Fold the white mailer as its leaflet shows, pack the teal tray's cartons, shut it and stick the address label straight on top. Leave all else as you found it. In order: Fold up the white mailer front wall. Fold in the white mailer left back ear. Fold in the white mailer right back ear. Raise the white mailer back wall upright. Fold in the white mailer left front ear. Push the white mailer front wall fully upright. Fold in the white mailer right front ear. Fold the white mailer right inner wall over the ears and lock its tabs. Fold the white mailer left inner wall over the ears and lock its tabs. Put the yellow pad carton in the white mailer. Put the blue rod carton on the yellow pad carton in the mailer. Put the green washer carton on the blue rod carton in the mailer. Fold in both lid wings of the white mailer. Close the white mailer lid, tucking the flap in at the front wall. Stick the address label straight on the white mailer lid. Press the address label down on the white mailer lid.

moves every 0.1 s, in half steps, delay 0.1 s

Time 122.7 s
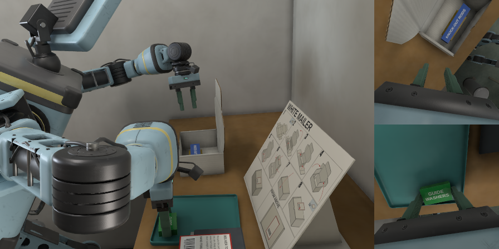C520 R480621416501600500504500400068e467549342 L496589546506597478406498465040e424556589

R500500500500500500497
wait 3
R500476502
R504454509
R514450530
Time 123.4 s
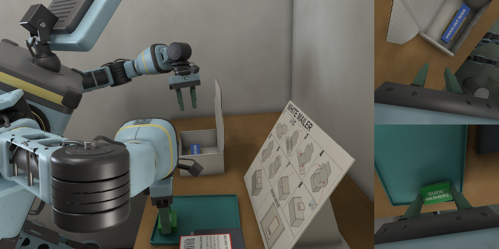C520 R480617417501600500504500400067e467549342 L496589546506597478406498465040e424556589

R525454549e535464543
R530460563500502500500e544464559 Le500494500
R532464572
R535474582
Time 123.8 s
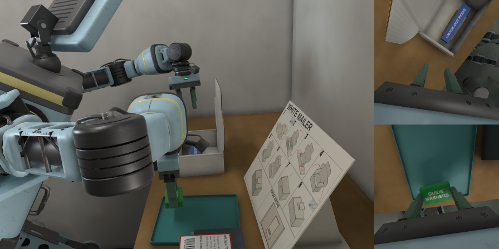C520 R484609426501600500504500400067e474542351 L496589546506597478406498465040e424556589

R534482588
R535482592500502500500
R536484594e535486592
R533486593e528484594
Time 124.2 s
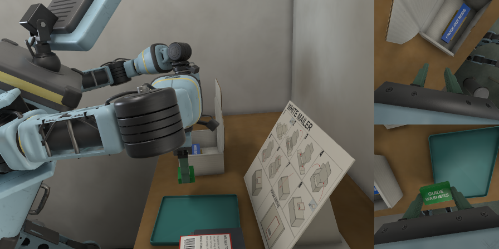C520 R492603445500600500503500400067e484538370 L496589546506597478406498465040e424555589

R532486593
R524488595
R516492597502502500500
R508498599e506502599
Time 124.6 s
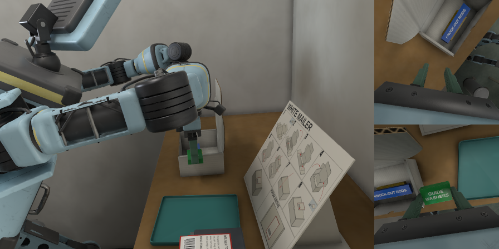C520 R499600466500600500503500400067e489536391 L496589546506597478406498465040e424555589

R502498600e498496599
R501500603
R500500599500502498500
R499504595
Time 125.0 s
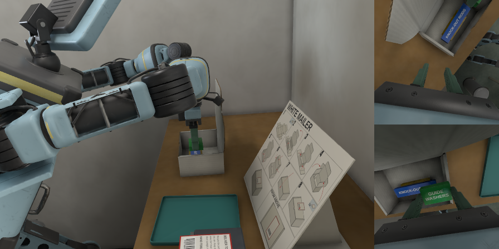C520 R500600489500600500502500400067e490537413 L496589546506597478406498465040e424555589

R500512581
R500532549502500500500
R500552518e497522519
R502548501e501520506
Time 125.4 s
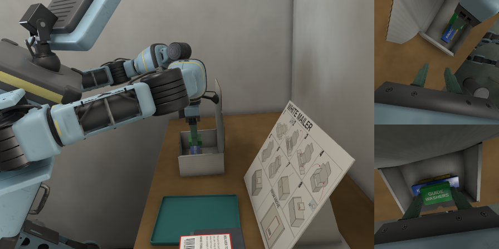C520 R500603506500600500501500400067e486542430 L496589546506597478406498465040e424555589

R501532498e502514501
R501516498e502506500
Re501504498
R500500500
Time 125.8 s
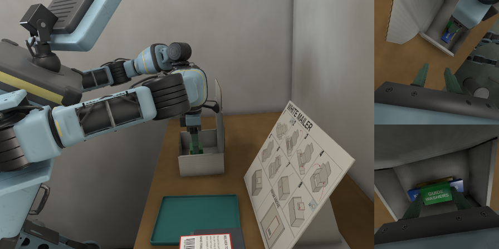C520 R500611506500600500501500400067e486545431 L496589546506597478406498465040e424555589

hold
hold
hold
R500498500500500500490
R500498500500500500490
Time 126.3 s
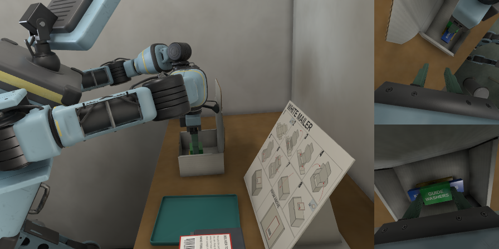C520 R500611506501600500501500400067e486545431 L496589546506597478406498465040e424555589

R500500500500500500490
hold
R500496500500500500515
R500486500
R500466500
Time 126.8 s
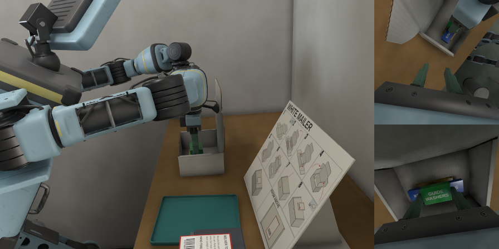C520 R500611506501600500501500400066e486545431 L496589546506597478406498465040e424555589

R500442500
R500442500
R500472500
R500494500
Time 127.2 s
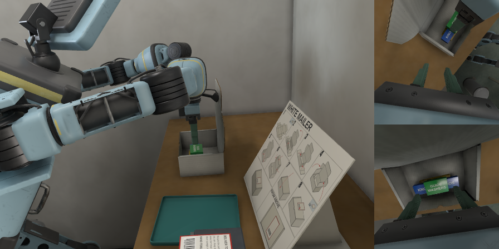C520 R500601506501600500501500400081e486540430 L496589546506597478406498465040e424555589

hold
hold
R500496500 L500496500
R500488500e502504500 L500488500e505506495
R500476500e501508498 L500476500e506504490
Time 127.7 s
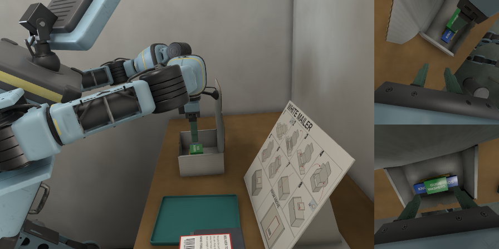C520 R500600506500600500501500400081e486540430 L496589546506597478406498465040e424555589

R502466500e500500498 L500466500502500500500e506490490
R500458500500500498500e498494500 L500456500e506482490
R498458500e496492501 L500456500e506480490
R500460502e494486501 L500460500e502478491
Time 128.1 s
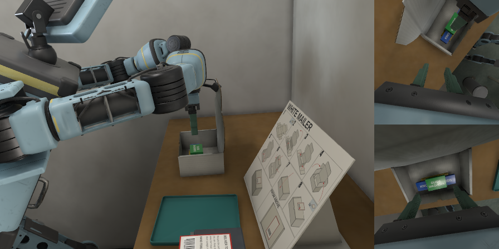C520 R500594506501600500501500400081e486540430 L496582546507598479406499465040e425553587

R502462500e494482501 L500464500e500474492
R500460500e494478501 L500460500e500470492
R500462500e492476502 L500462500e500470492
R500464502e492476502 L500464500500500498500e498468492
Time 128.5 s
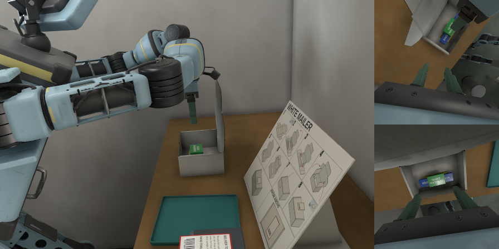C520 R500584506501600500501500400081e484536431 L496573546507598479406499465040e426547585

R500460502501500498500e490472502 L500460500e496464493
R498458500e490468500 L500456500e498462490
R500456500e488466503 L500454500e499458488
R500454500e485466506 L500456500e497458488
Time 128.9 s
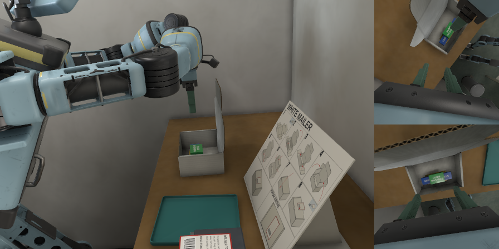C520 R500574506502600501501501400081e482529431 L496562546508597479406500465040e425540583

R500456500e483466506 L500456500e495458489
R500458500e483464504 L500458500502500500500e495458487
R500460500e481464505 L500460500e493458487
R498460500e479466505 L500462500e492458485
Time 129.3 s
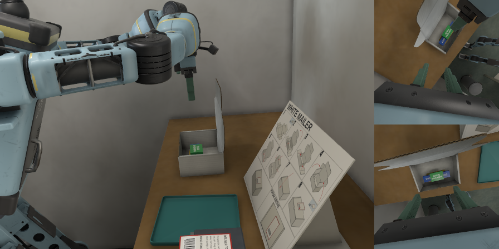C520 R500564506502600501501501400081e479521432 L496552546508598479406500465040e424530580

R500462500e475468508 L500462500e492460484
R500464500e471468509 L500464500e491460482
R500468500e467470510 L500468500e490462478
R500470500e461470516 L500470500e489462474
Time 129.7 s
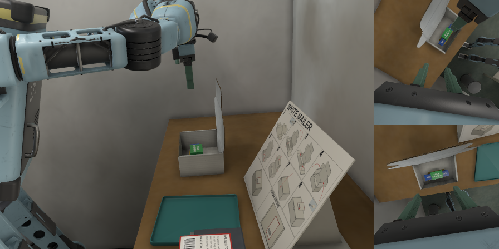C520 R500555506502600501501501400081e473514434 L495544546508598479406500465040e423521577

R500482500e453472520 L500482500e488464470
R498496500499500502500e460486520 L500496500499500502500e491480473
R498508500e479504514 L500508500e500500482
R500514500e497514505 L500516502499500504500
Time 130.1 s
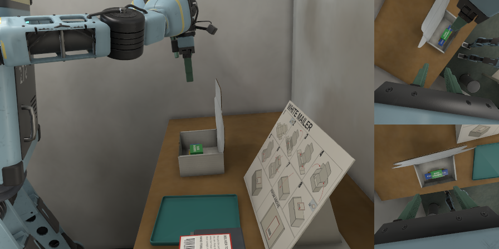C520 R500550506502600500501500400081e464508438 L496539546507597479406500465040e421513570

R504498501500500500500 L502498501500500500500
hold
hold
hold
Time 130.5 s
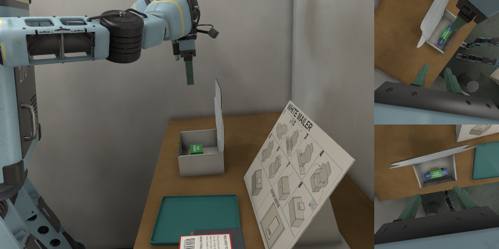C520 R501552506500600500501500400081e463510439 L496541546506597478406498465040e421515570

B500504493
B500512480
B500520467
B500526458
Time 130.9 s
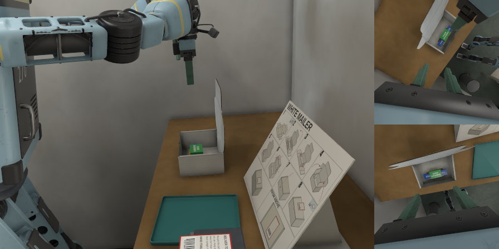C520 R501552504500600500498500400081e462510439 L498541544505598478405498468040e423515570

B500529452
B500530448
B500529450
R500498500 B500526456
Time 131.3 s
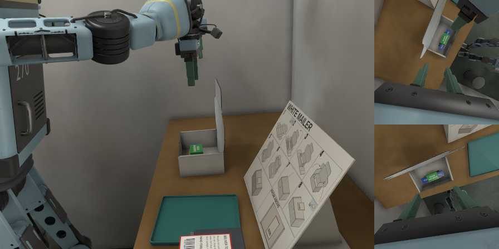C520 R503552497500600500484500401081e456510438 L505541538502597478402498482040e436515574

B500520466
B500513478
hold
hold
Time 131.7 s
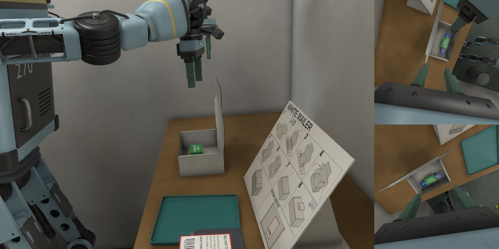C520 R504552493500600500473500404081e451510438 L511541533500597477400498492040e446514575

hold
hold
hold
hold
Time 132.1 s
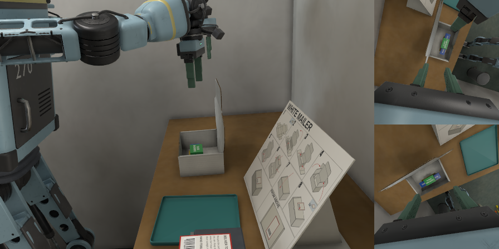C520 R504552492500600500473500404081e451509438 L511541532500597478400498492040e446514575

hold
hold
R499518486504486493496 L488538511498498499503e485514531
R497534472509474487493 L478576526498496499505e467534551
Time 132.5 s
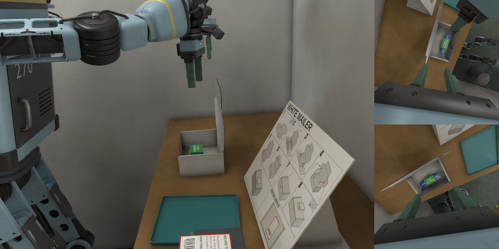C520 R505552492500600500473500404081e451509438 L511541532500597478400498492040e446515575

R494542467509470485500 L472592530498496500500e463550550
R494536468511468485496 L474584527496498499500
R494542467511468485500 L472590530496496499500
R494538468509468485496 L474586529497496497504
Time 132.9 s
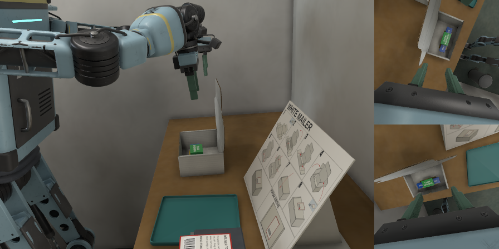C520 R504559486509599506492507401070e452520421 L507556537501597476401499490045e439524586

R493538471509468485500 L474584529498496499500
R493538471511468487497 L478580528496496499500
R494540468511468485500 L494560524
R494540467509468485496 L514536521498496499500
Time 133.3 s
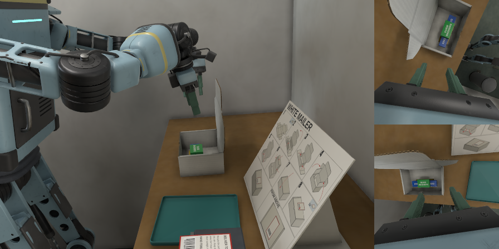C520 R502569479519597518521514403063e449528405 L500578544503596473401500487049e430533593

R492538469509470485500 L537506516498496499500
R492538469511470485496 L555484513498496499500
R492538469511468485500 L566466510498496499500
R492536469509468485496 L564466509498496499500
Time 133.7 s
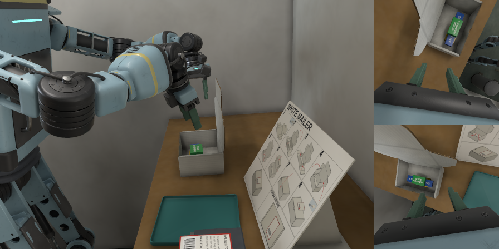C520 R500576472524593529542517411055e443535392 L506581548505596471401500484049e432533589

R497530472509470487500 L540478504498498499500
R502526477511470487500
R507518480511468485500
R512510483511468485500e488500476
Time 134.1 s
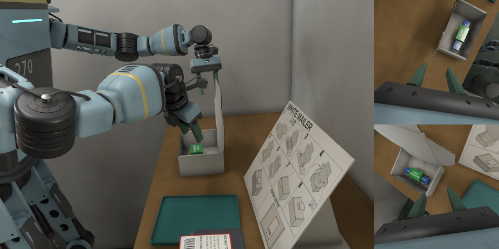C520 R500584465525587543567517427051e437540382 L517576549506595469402500482049e438529583

R521500486511470485500
R529492491509468485500
R533486494509468485500
R536482497510468483500 L500500502
